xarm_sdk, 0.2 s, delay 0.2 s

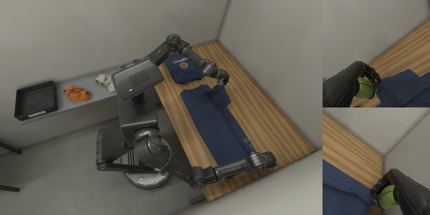R 672 -301 66, 16 1 -99, 98 9 17, 0, tips 14 35 124, 21 49 125, 2 47 126, -13 47 122, -28 49 109. L 577 186 187, 17 4 -99, -96 -21 -17, 0, tips 16 -48 120, 24 -57 125, 4 -55 125, -12 -51 122, -28 -53 110. Base. Camera 67 -461 1042, 8 53 -84, 99 -17 -1
right.set_servo_cartesian([672.2, -300.9, 66.2, 170.5, 0.1, 95.5])
right.set_gripper_position(0)
right.move_thumb(14.1, 35.1, 124.0)
right.move_index(21.1, 48.6, 125.1)
right.move_middle(2.2, 47.1, 125.7)
right.move_ring(-12.5, 46.6, 121.8)
right.move_little(-28.0, 49.3, 109.2)
left.set_servo_cartesian([577.3, 186.3, 186.6, -170.2, 0.1, -77.7])
left.set_gripper_position(0)
left.move_thumb(16.2, -48.5, 120.0)
left.move_index(24.2, -56.6, 125.1)
left.move_middle(3.9, -55.3, 124.6)
left.move_ring(-12.3, -51.5, 122.1)
left.move_little(-27.9, -53.3, 109.6)
base.move(0.0, 0.0, 0.0)

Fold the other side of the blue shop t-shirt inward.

right.set_servo_cartesian([666.9, -302.4, 70.3, 170.1, 0.1, 95.4])
right.move_thumb(19.2, 70.3, 106.9)
right.move_index(18.5, 28.3, 115.0)
right.move_middle(5.2, 38.0, 120.0)
right.move_little(-27.8, 50.1, 109.2)
left.set_servo_cartesian([571.8, 185.4, 190.7, -169.9, 0.1, -77.7])
left.move_thumb(19.6, -68.8, 108.3)
left.move_index(20.1, -38.8, 117.0)
left.move_middle(4.4, -47.1, 120.5)
left.move_ring(-12.3, -51.9, 122.1)
base.move(-0.3, 0.0, 0.0)
